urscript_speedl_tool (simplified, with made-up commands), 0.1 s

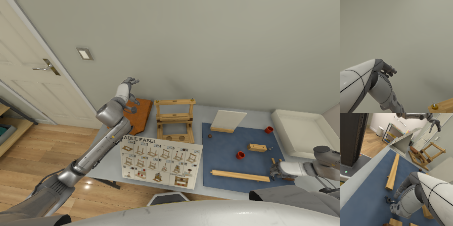R 605 785 165, 0 100 0, -95 0 31, 7, tips 16 34 134, 17 67 135, 6 47 80, -11 43 72. L -176 461 508, 30 72 63, 14 62 -77, 104, tips 9 10 133, 25 -112 135, 6 -113 135, -11 -113 131. Base. Camera 824, 0 78 62, 100 0 0

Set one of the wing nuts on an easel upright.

right: speedl(in_tool([0.003, -0.001, 0.027, 0.00, 0.00, 0.00]), a=5)
right: rq_move(235)
right: set_thumb([0.000, 0.000, 0.000])
right: set_index([0.000, 0.000, 0.000])
right: set_middle([0.000, 0.000, 0.000])
right: set_ring([0.000, 0.000, 0.000])
left: speedl(in_tool([0.000, 0.000, 0.000, 0.00, 0.00, 0.00]), a=5)
left: rq_move(0)
left: set_thumb([0.000, 0.000, 0.000])
left: set_index([0.000, 0.000, 0.000])
left: set_middle([0.000, 0.000, 0.000])
left: set_ring([0.000, 0.000, 0.000])
set_base([0.000, 0.000, 0.00])
